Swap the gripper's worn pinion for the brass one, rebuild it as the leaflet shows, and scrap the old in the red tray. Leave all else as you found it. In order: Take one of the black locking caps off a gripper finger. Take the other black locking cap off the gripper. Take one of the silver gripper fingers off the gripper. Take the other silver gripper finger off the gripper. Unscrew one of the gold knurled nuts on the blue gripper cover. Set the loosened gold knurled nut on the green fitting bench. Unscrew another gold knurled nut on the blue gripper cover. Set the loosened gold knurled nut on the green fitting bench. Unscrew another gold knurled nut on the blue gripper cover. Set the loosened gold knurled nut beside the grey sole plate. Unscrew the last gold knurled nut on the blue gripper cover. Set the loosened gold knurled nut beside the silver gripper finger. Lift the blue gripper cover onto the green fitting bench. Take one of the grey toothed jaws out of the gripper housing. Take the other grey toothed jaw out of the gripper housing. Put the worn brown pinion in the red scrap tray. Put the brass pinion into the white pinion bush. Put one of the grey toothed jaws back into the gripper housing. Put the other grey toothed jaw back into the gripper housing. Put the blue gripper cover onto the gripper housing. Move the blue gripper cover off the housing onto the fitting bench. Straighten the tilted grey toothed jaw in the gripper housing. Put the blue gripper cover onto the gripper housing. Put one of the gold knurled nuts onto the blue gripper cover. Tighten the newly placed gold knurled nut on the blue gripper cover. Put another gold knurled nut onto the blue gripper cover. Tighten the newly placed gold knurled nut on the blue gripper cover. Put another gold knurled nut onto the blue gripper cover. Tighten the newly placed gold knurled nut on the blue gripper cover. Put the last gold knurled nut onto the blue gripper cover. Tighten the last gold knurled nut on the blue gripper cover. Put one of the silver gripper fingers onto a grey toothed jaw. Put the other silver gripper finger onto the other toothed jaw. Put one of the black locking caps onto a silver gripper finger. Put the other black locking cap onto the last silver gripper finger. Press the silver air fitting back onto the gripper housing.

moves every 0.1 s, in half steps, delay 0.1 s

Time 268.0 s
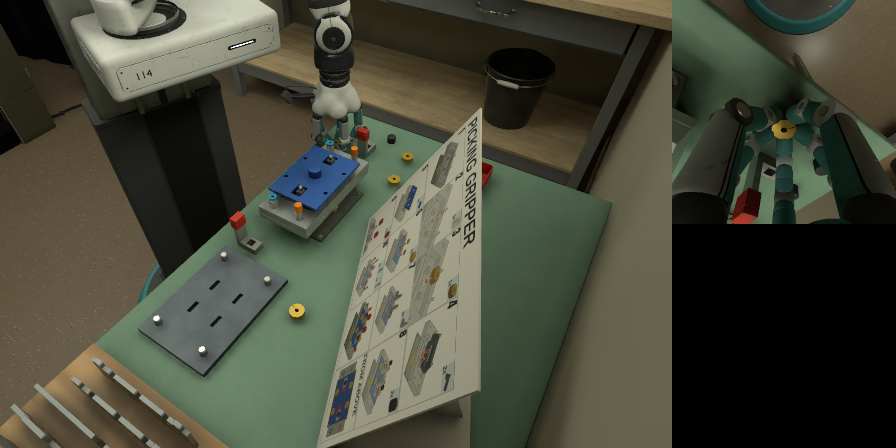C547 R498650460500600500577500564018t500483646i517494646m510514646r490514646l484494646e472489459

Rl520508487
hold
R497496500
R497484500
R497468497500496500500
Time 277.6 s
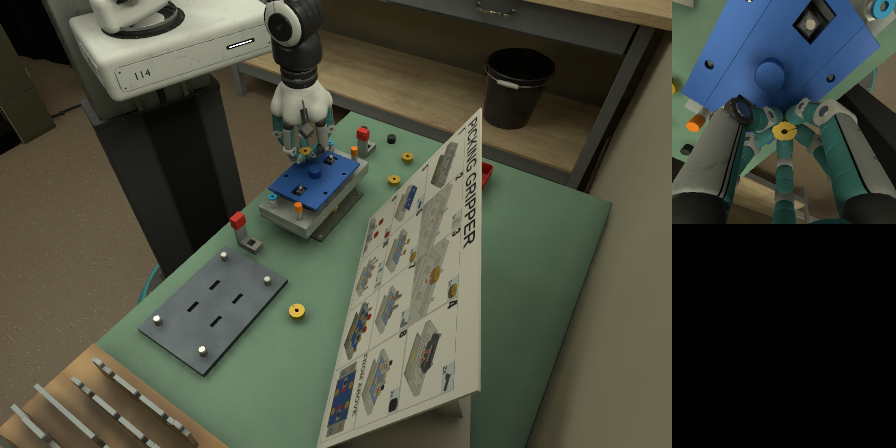C547 R484630426500600502430499571018t500484645i517494645m510515647r490515646l484495645e446475443

hold
hold
R497524503
R497516503
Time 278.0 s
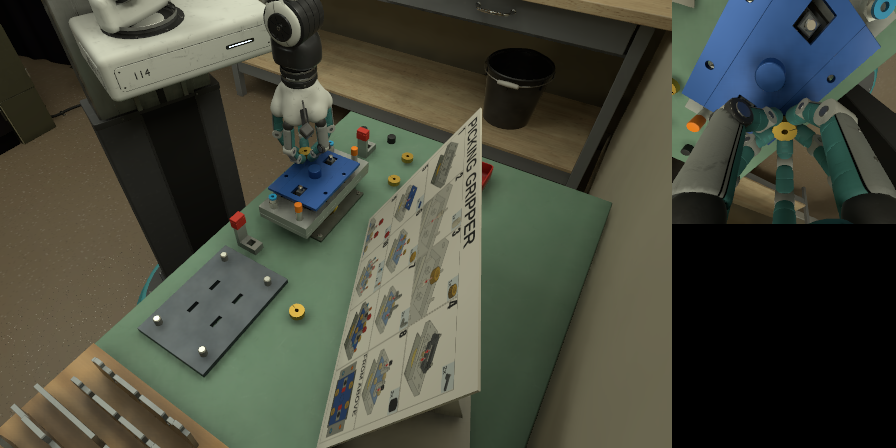C547 R484630426500600502430499571018t500484645i516495645m510515647r490515646l484495645e446475443

R499510501
R499504501
R499502501
hold
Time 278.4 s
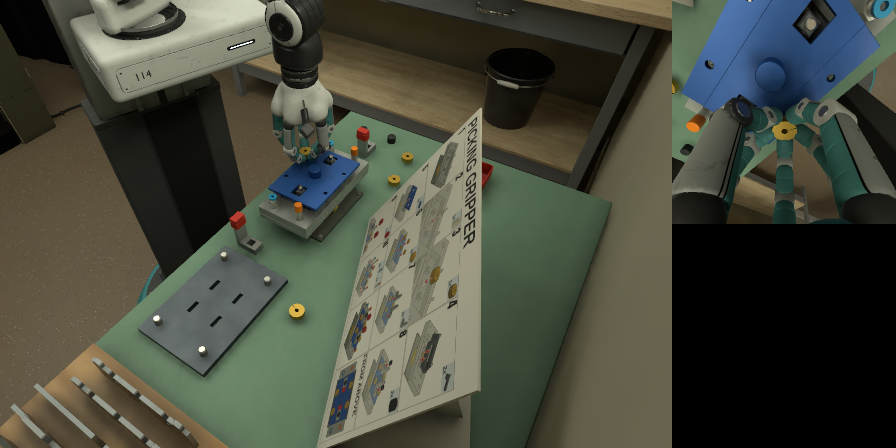C547 R484630426500600502430498571018t500484645i517494645m510515647r490515646l484495645e445475444

hold
R497492500500500500500
R499482507500502500500
R511480538500512500500
R522486559500520500500
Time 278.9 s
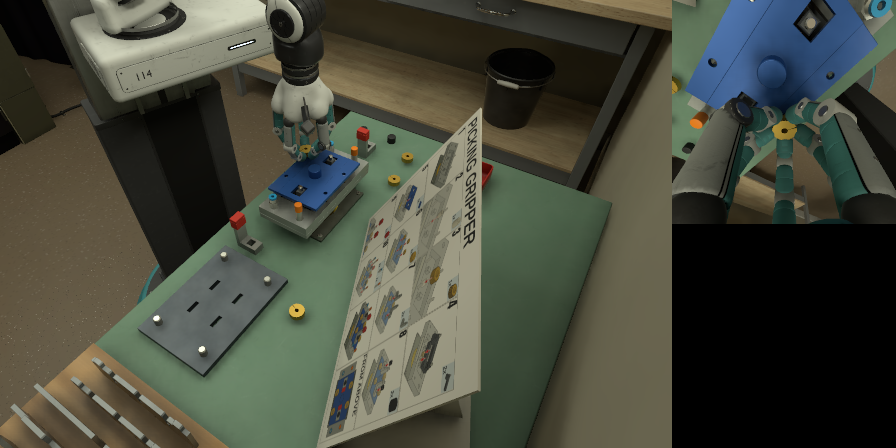C547 R485628426499600502430498572018t500483645i517494646m510515647r490514646l484494645e444474445

R511494532
R499498499501500499500
R511500529501512499500
R532506580500528500500
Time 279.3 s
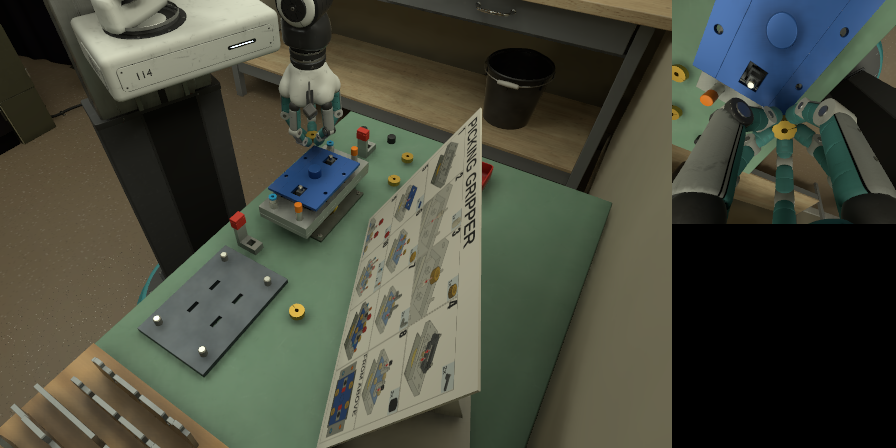C547 R487626433499600502436498577018t500483645i517494646m510515647r490514646l484494645e443474448

R540534598500532500500
R532560585501530499500
R520554555503520500500
R508530524503510500500
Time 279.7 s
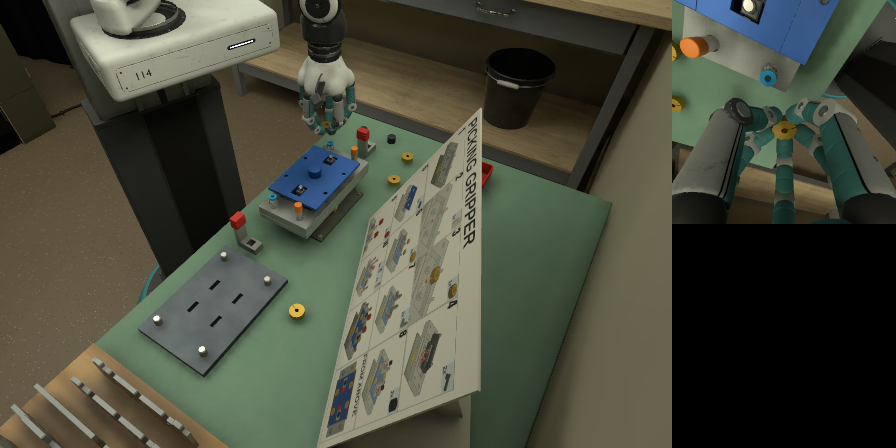C547 R495634451500600502455498589018t500483645i517494646m510515647r491514646l484494645e454478455

R497498497501500499500
R491482486501496499500
R500514508501504499500
R512556536500512500500
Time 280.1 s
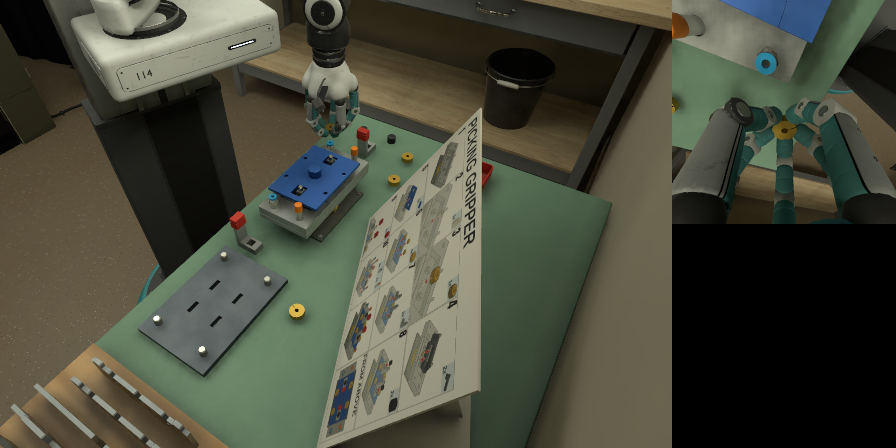C547 R496636453500600503457497590018t500483645i517494646m510515647r491514646l484494645e456479455

R517566538500512500500
R509552522500508500500
R499534507
R496520502t500512494i484506491m490486490r510486491l515505491
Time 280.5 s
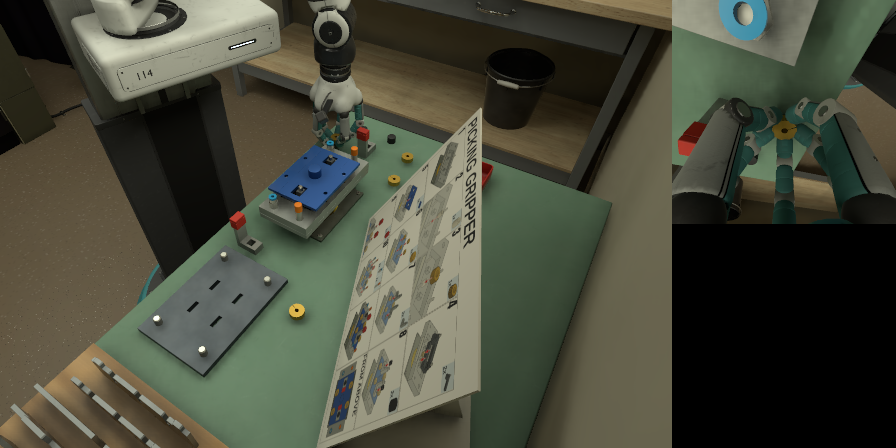C547 R499648460500600503464497593018t500483645i517494646m510515647r491514646l484494645e469487458

R497508500t500504498i494502497m496495497r503495497l505502497
Rt500499500i501500500m500501500r500501500l499500500
hold
Rm501501500r500501500
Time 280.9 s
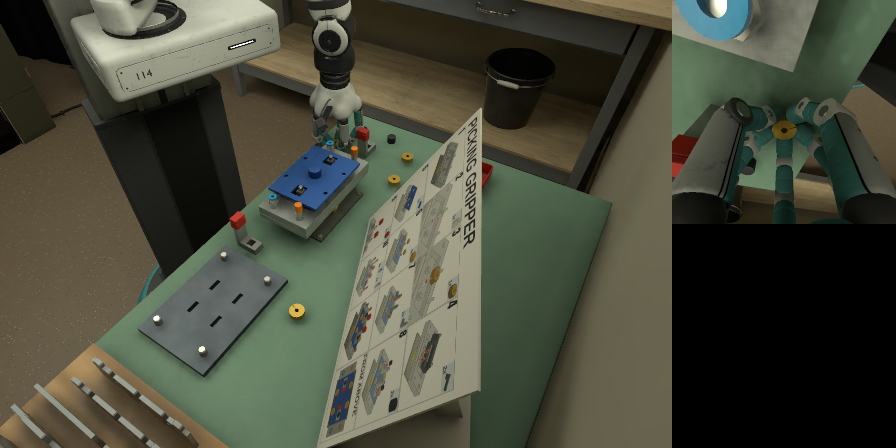C547 R498651460500600503464497593020t500482646i518494646m510515647r490515647l483494646e472490458

Rt500499499i500500499l500500499
Rt500497499i502499499m502502499r499502499l498499499
Rt500496499i504498499m503503499r498503499l496499499
Rt500497500i504498500
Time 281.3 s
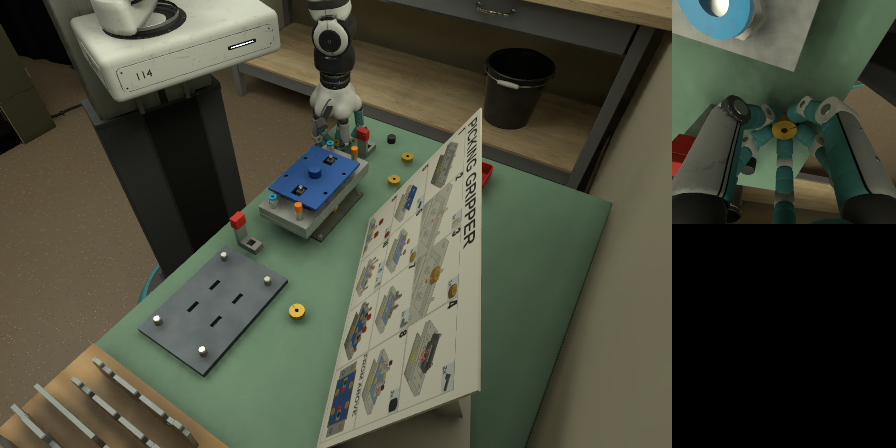C547 R498651460500600503464497593024t500480645i519493646m511517647r489517647l482494646e472490458

Ri502499501m502503501l497499501
Rt500499501i501500501m501502501r498501501
Rt500499501
Rt500499501l499500501
hold
Rt500499501
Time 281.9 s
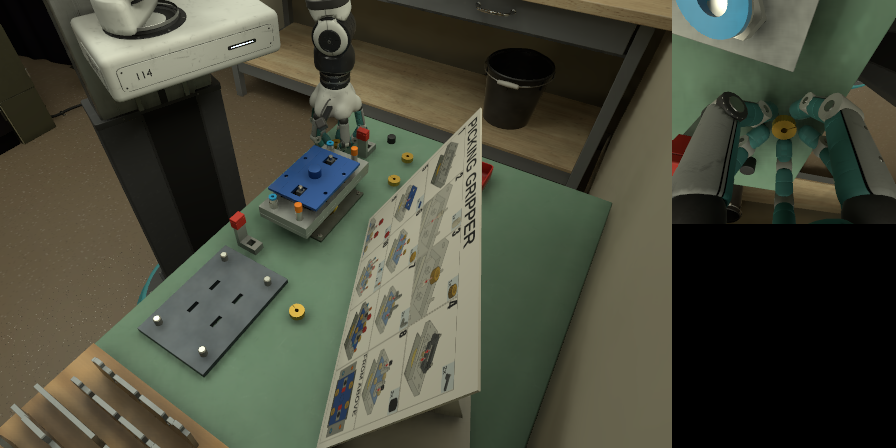C547 R498651460500600503464497593031t500477646i523492646m514520647r486520647l477492647e472490458

R499498499
R499486499t500498501
R499470499t500499501i500501501m500499500l501500500
R497444492t500501500
R492426485t500501500
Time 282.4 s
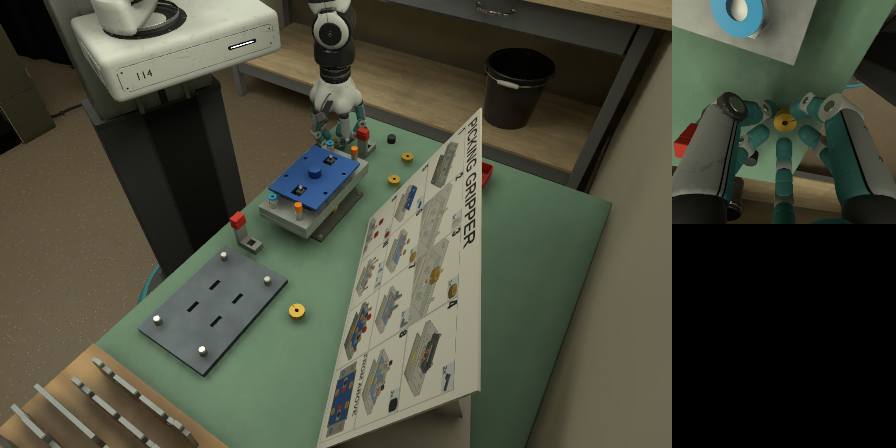C547 R498646459500600503464497593032t500475647i523492647m514520647r486520647l477492647e469487458

R493450487
hold
hold
R498494496
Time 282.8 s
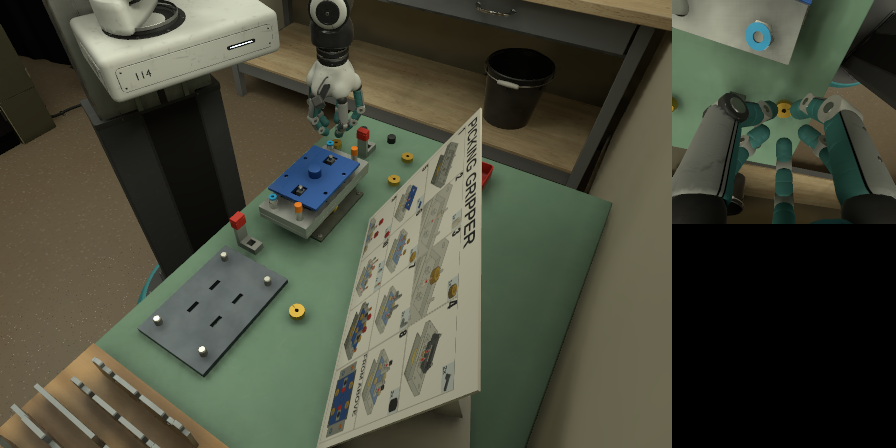C547 R498638457500600503464497593031t500476647i523493647m514519647r486520647l478492647e459480457

R494454475
R487414449499500499500
R479416423
R476444403
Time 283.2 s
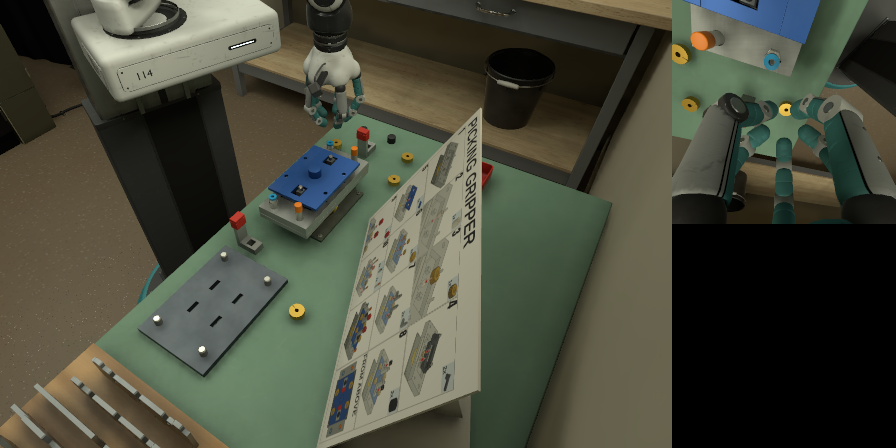C547 R496625449501600502464498593031t500476647i523493647m514519647r486520647l478492647e449475455

R478476389497500503500
R478498383496500502500
R477506393
R479508409
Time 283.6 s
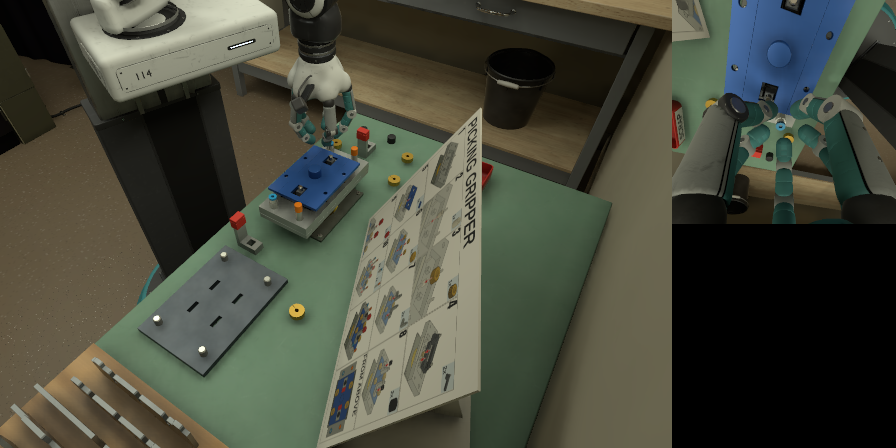C547 R492621425501600502464499593031t500476647i523493647m514519647r486520647l478492647e440473448

R484506435
R490504461496500502500
R494502483
hold
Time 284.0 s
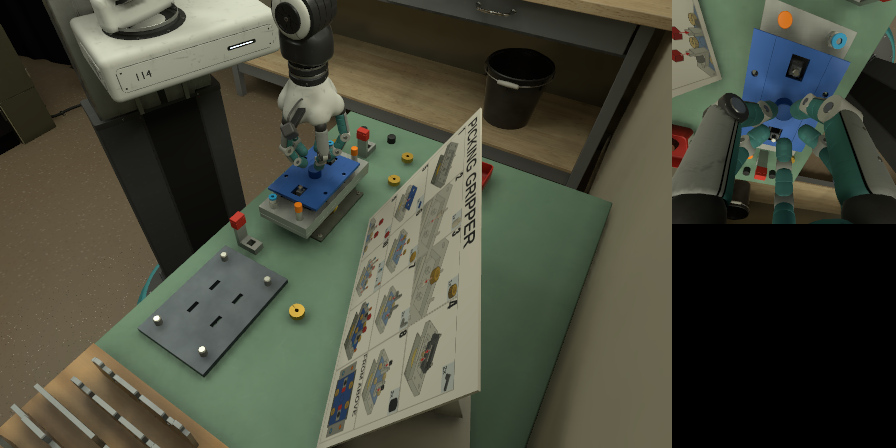C547 R489622413500600501464499593031t500476647i523493647m514519647r486520647l478492647e442474442

hold
R497510497
R497520497
R497526500
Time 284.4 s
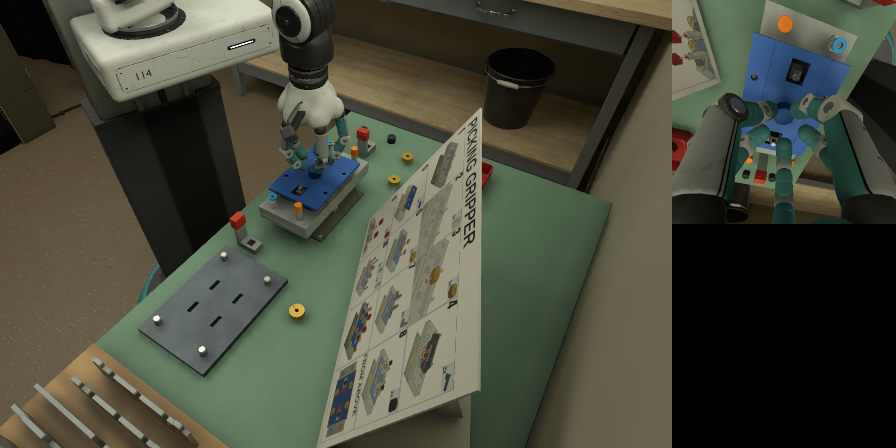C547 R489624412500600500464500593031t500476647i523493647m514519647r486520647l478492647e443475441

R497526500
R497520500
R497514500t500503500i497501500m499498500r501498500l502501500
Rt500506500i494502500m497496500r503496500l505502500
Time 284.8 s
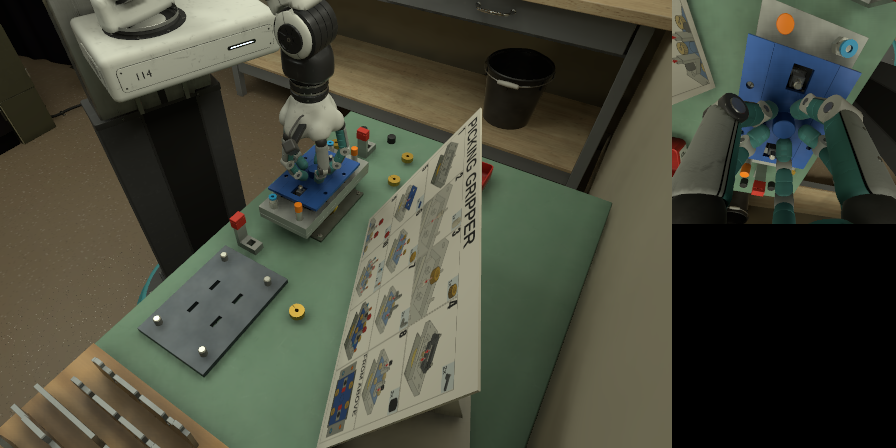C547 R489629412500600500464500593031t500476647i523493647m514519647r486520647l478492647e447477438

Rm497496500r503496500
Rt500506500i494502500m497496500r503496500l505502500
Rt500506500i494502500m497495500r503495500l505502500
Rt500502499i498500499m499498499r501498499l502501499
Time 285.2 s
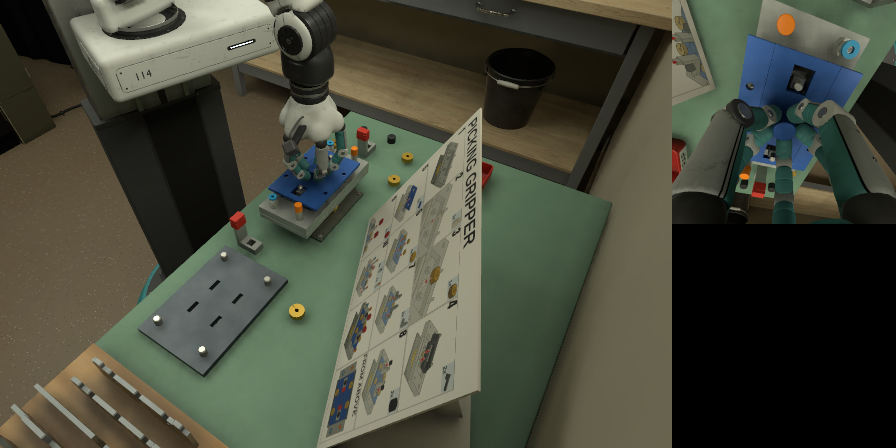C547 R489629412500600500464500593022t500482647i517495647m511516647r488516647l482494647e448477438

Rt500507495i490503494m494492494r506491494l510503494
Rt500513491i482505488m489485488r511485488l518506488
Rt500517490i477507485m486481485r514481485l522507485
Rt500516491i478507486l521507486
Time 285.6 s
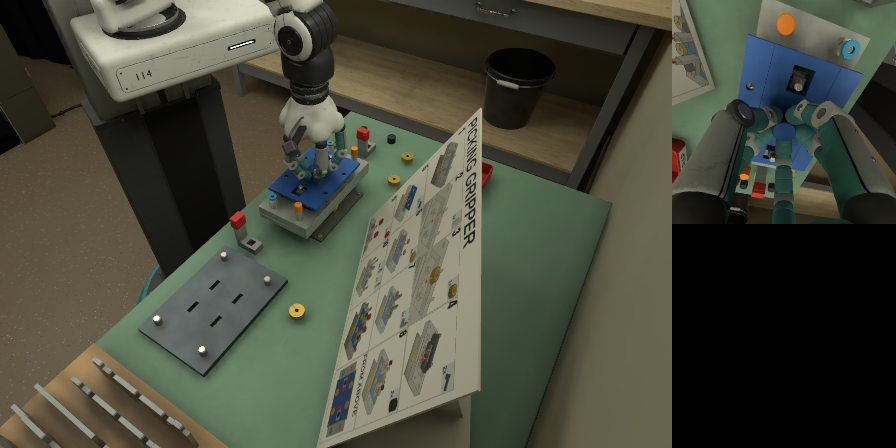C547 R489630412500600500464500593018t500484646i516495646m511514646r489515646l484494646e448477438

Rt500515491i479507486m487483487r513482487
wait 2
R497494500
R497490500
hold
R499494501
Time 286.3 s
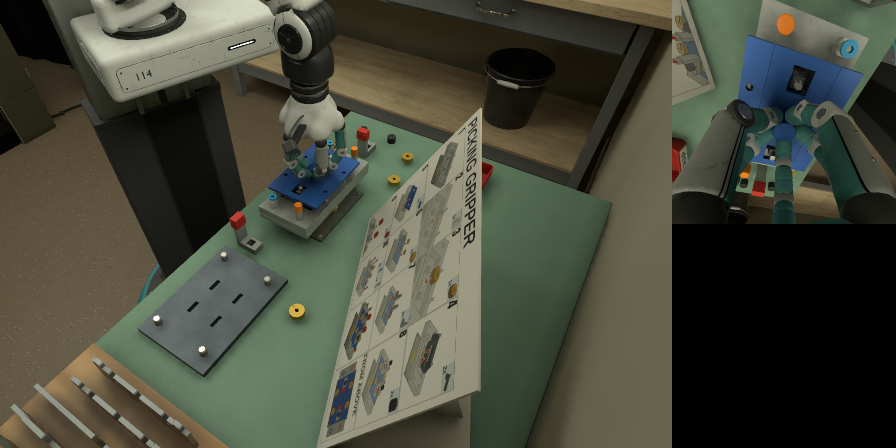C547 R489629412500600500464500593018t500484646i515495646m510514646r489514646l484495646e447477438

hold
hold
R497500503
R497504503500502500500
R496502504500504500500
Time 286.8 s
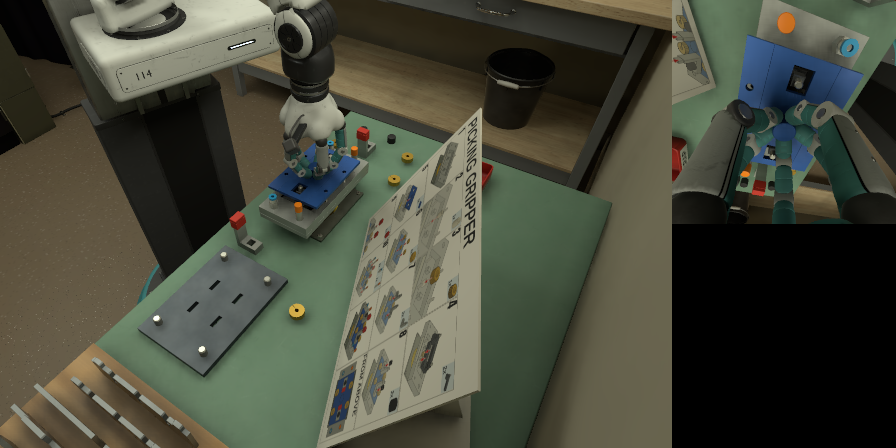C547 R489629413500600500464500593018t500484646i515495646m510514646r489514646l484495646e447477438

R496500504501504499500
R496498504
R494498503500502500500
hold
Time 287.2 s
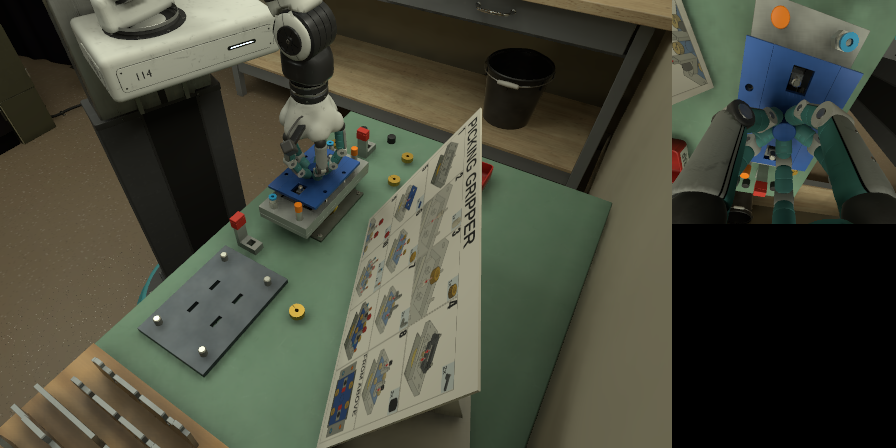C547 R489630413500600501467499594018t500484646i515495646m511514646r489514646l484495646e448477438

hold
R496496502
hold
R496496502i480508487m485483487r514482487
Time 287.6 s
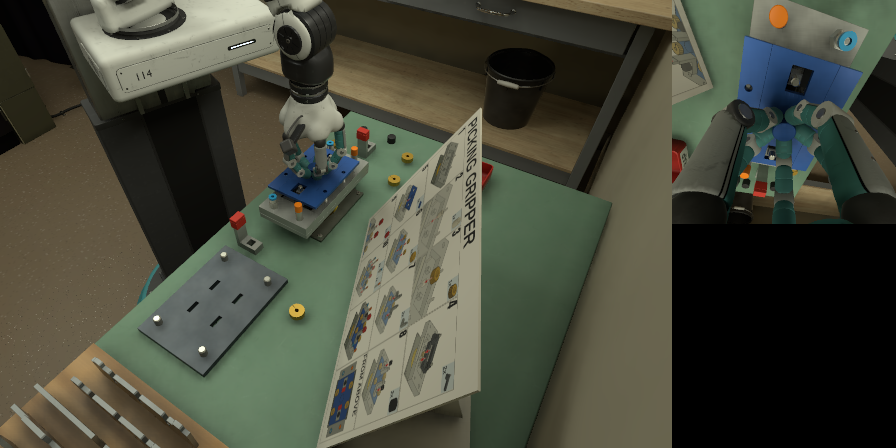C547 R489630414500600500467500594018t500484646i515495646m511514646r489515646l484495646e447477438

hold
hold
R497496500
hold
R499496499
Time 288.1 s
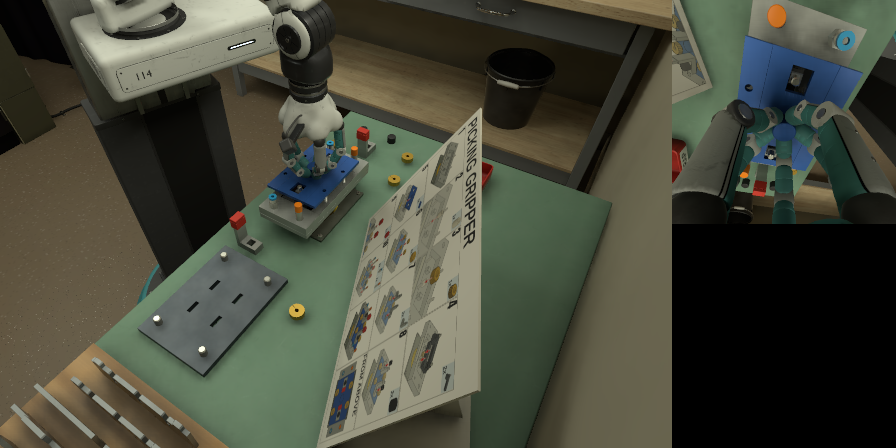C547 R489629414500600500467500594018t500484646i515495646m511514646r489515646l484495646e447477439

R503498497
R503502497
R499506499500498500500
R497508500
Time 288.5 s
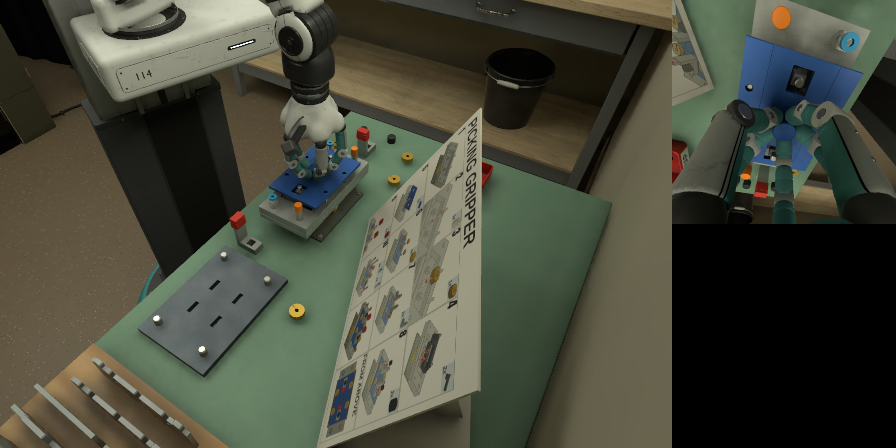C547 R489630413500600501467499594018t500484646i515495646m510514646r489515646l484495646e448478438

R497510500500500500500
R497510500
R497506500
R497502500
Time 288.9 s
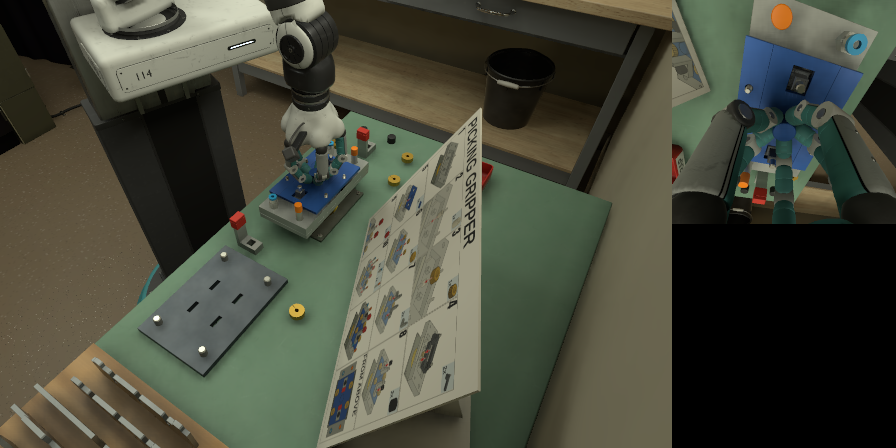C547 R489633413499600501467499594018t500484646i515495646m510514646r489515646l484495646e450479437

hold
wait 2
R497500500
R497504500501498499500t500511494i484507490m488487490r511486490l516505491
R497504500t500504498i495502497m496495497r504495497l506502497
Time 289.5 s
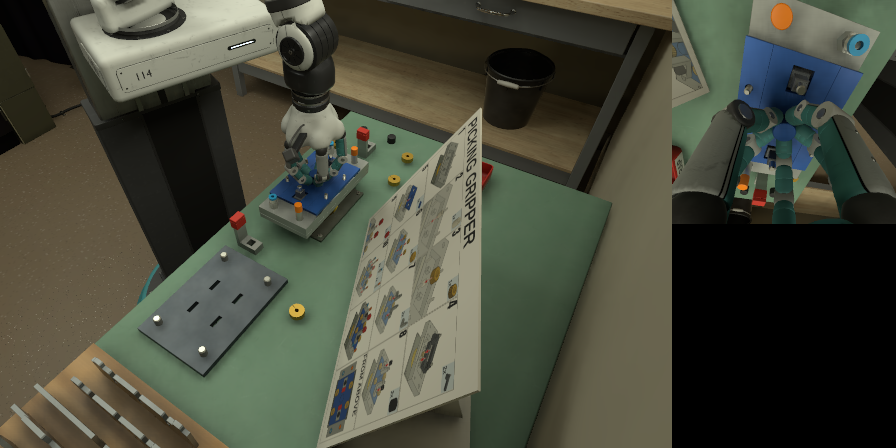C547 R489634413499600501467499594018t500484646i515495646m510514646r489515646l484495646e451479436

Rt500499500i500499500m501500500r500501500l499500500
Ri501500500
Rt500499500i501500500m500501500r500501500
Ri501500500m500501500l500500499
Rt500497500i503499500m502502500r498502500l497499500
Rt500493500i507497500m504505500r496505500l494498500
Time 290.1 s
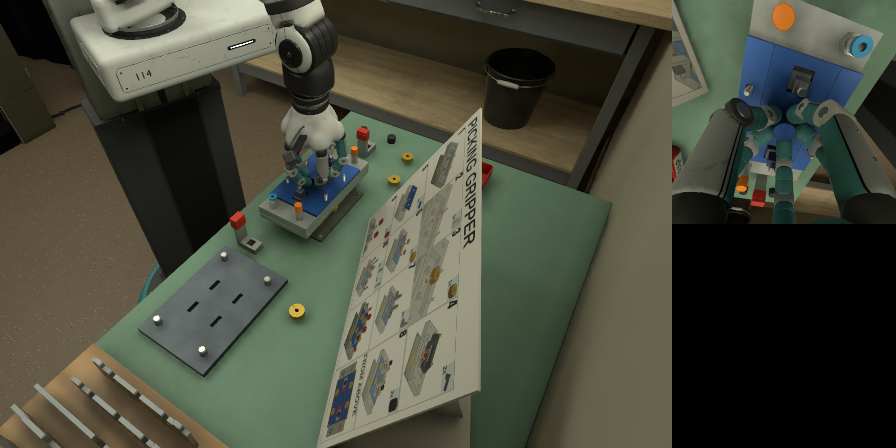C547 R489634413500600501466499594022t500482646i517495646m512516647r488517647l482494646e451480436

Rt500491500i508497500m504506500r496506500l494498500
Rt500492500i508497500m504506500r496506500l496499500
Rt500494500i506498500m503505500r497504500
Rt500496501
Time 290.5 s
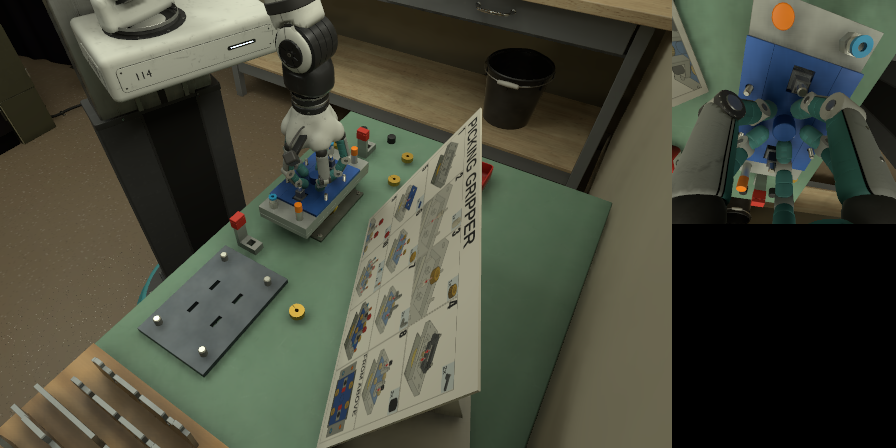C547 R489634413500600501466499594035t500475646i524492646m515520646r485521646l477493646e451480436

Ri501500500m499500500r500499500l501500500
Rt500506498i490503496m493491496r506491496l509503496
Rt500513495i482506492m488484491r512484491l517505491
Rt500516493i479507490m487482489r513482489l520506489
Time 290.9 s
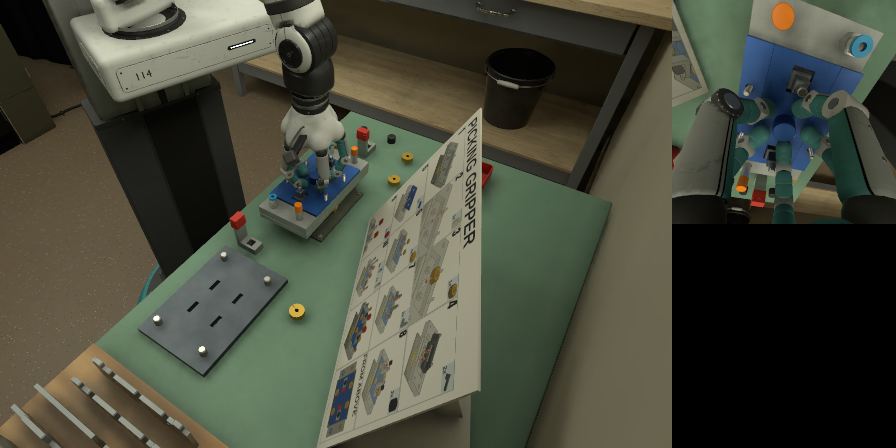C547 R489634413500600501466499594032t500475645i522493644m513519645r486519645l480494645e451480436

R497496500
R499486499t500505497i489504494m492490493r508490493l513505492
R499474501t500504498i491504495m493491495r507492495l512505494
R499460516m494492495l511505494
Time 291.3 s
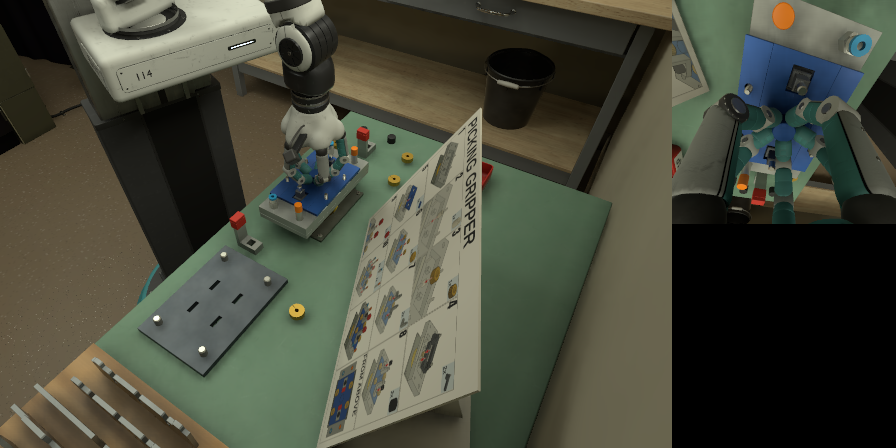C547 R489633413500600501466499594019t500483642i516494642m510514642r489514642l484494643e451479436

R504454534t500503498
R512458566t500503499i493503496m494493495r505494496l509505494
R514468596t500502499i494504496m495495496r503495497l508503495
R515492616i491507495m498499499l504501498
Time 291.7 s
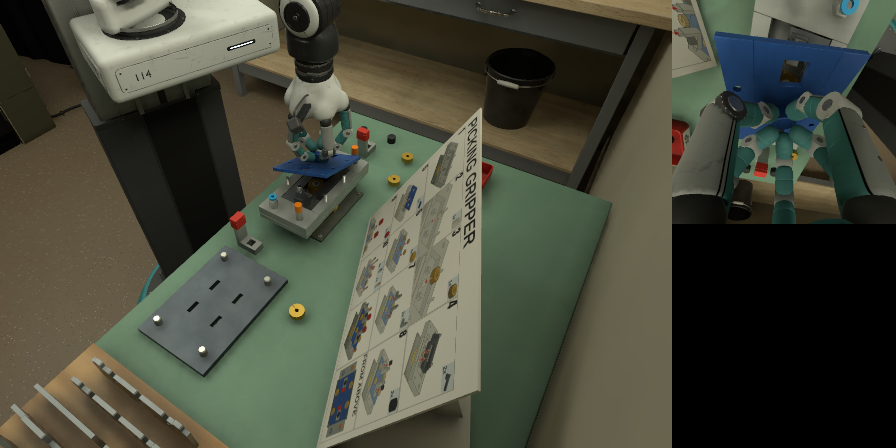C547 R491623422500600500466500594014t500478645i521491645m508510640r494509640l488496641e444474444

R519516620501500501500t500507497i490506496m501502502r498503502l499500501
R519536614i490498497r498502502
R517538599t500495503i508496505m507510506r493510506l487496506
R511540579
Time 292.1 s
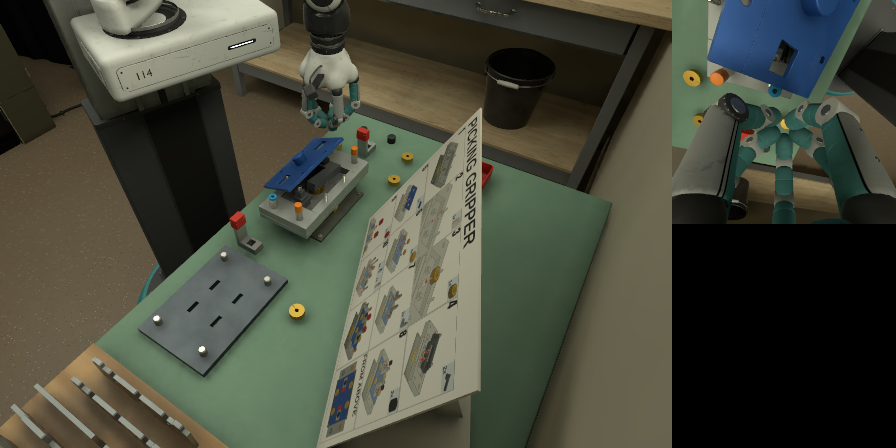C547 R495626444499600499466501594014t500482643i514496641m508511641r492511641l489496641e447474453

R506532552t500494503i509497505
R501514523
Rr499501501
hold
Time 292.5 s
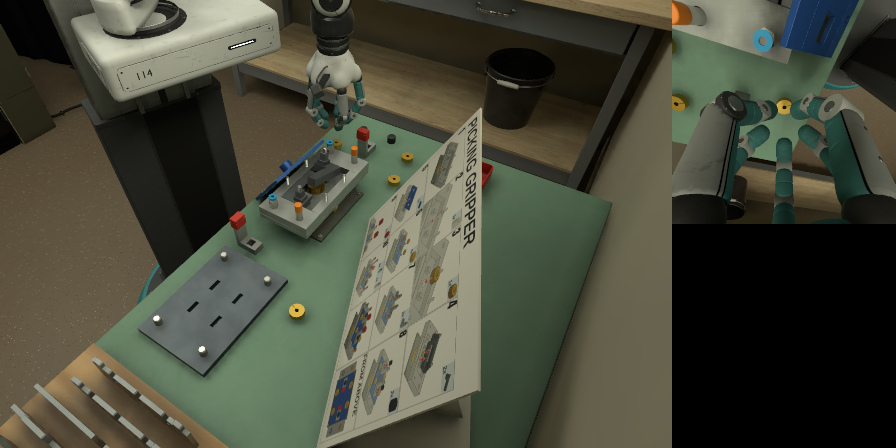C547 R498633456499600500466500594031t500476646i523493646m514519646r486519646l478492646e454478458

R497498500500500500500
R499496501t500498500i503499500m502503500r498502500l497499500
R500488500
R500476500500508500500
